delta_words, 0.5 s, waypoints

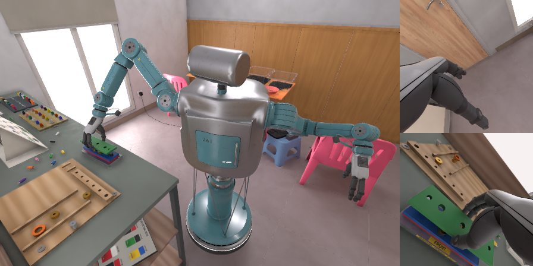R -527 591 800, -4 100 -1, -51 -3 -86, 52, tips 16 12 124, 24 79 126, 7 79 126. L 585 627 538, 0 100 0, 31 0 95, 96, tips 15 12 123, 21 -106 124, 4 -106 125. Base. Camera 676, -1 56 83, 100 1 0

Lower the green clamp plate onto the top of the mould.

R right 1 down 8 tipaway 1 tipright 1 close 15t502530494i498484497m500485496 L right 0 B500500500
